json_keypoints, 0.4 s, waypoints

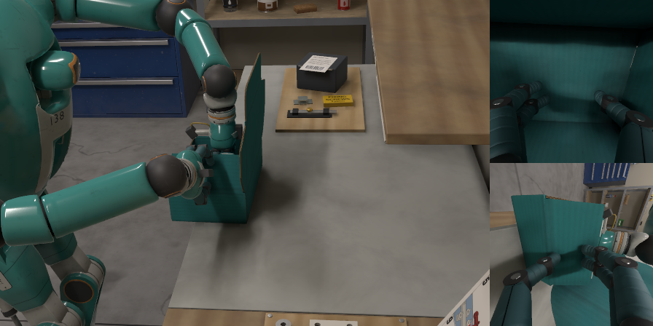R 485 -155 918, 10 87 -49, -8 49 87, 31, tips 0 -25 146, 12 23 146, -12 22 147. L 503 -2 819, 1 -1 -100, 5 100 -1, 72, tips 0 43 145, 12 -51 146, -12 -40 146. Base. Camera 742 -1320 1602, -13 86 -49, 99 12 -6
{"right": {"points": [473.5, -258.9, 976.3, 487.3, -167.2, 895.9, 482.9, -142.0, 940.2], "thumb": [0.0, -25.4, 145.6], "index": [11.5, 23.3, 146.5], "middle": [-11.5, 22.5, 146.8]}, "left": {"points": [502.0, -1.3, 938.6, 505.1, 43.5, 818.2, 500.8, -48.0, 818.9], "thumb": [0.0, 43.3, 145.0], "index": [11.5, -51.0, 146.2], "middle": [-11.5, -39.9, 146.0]}, "base": [0.0, 0.0, 0.000]}

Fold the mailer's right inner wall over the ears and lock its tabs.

{"right": {"points": [467.1, -234.1, 995.3, 492.3, -169.5, 894.3, 486.2, -133.4, 928.2], "thumb": [0.0, -24.0, 145.5], "index": [11.5, 23.4, 146.7], "middle": [-11.5, 22.8, 146.9]}, "left": {"points": [501.2, 1.8, 921.8, 503.2, 50.6, 801.6, 498.9, -47.9, 801.9], "thumb": [0.0, 48.0, 145.9], "index": [11.5, -47.4, 147.1], "middle": [-11.5, -47.5, 146.8]}}
